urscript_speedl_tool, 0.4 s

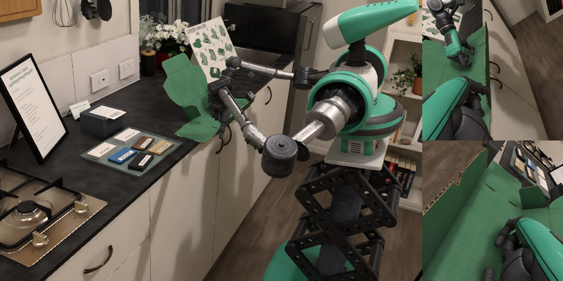R 82 734 1683, 0 100 1, -55 1 -83, 21, tips 17 21 105, 17 70 105, 6 44 73, -10 41 65, -21 39 59. L 82 667 1389, -2 100 0, -15 0 -99, 72, tips 15 12 123, 15 -105 124, 6 -44 74, -10 -40 66, -21 -39 60. Base. Camera 1631, 3 46 89, 100 -6 0

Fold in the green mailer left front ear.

speedl(in_tool([0.001, -0.002, 0.002, 0.00, 0.00, 0.00]), a=5) # right
rq_move(193) # right
set_thumb([0.000, 0.000, 0.000]) # right
set_index([0.000, 0.000, 0.000]) # right
set_middle([0.000, 0.000, 0.000]) # right
set_ring([0.000, 0.000, 0.000]) # right
set_little([0.000, 0.000, 0.000]) # right
speedl(in_tool([-0.092, -0.056, 0.048, 0.01, 0.02, 0.00]), a=5) # left
rq_move(64) # left
set_thumb([0.000, 0.000, 0.000]) # left
set_index([-0.001, -0.003, -0.001]) # left
set_middle([0.000, 0.000, 0.000]) # left
set_ring([0.000, 0.000, 0.000]) # left
set_little([0.000, 0.000, 0.000]) # left
set_base([-0.001, 0.001, 0.002])
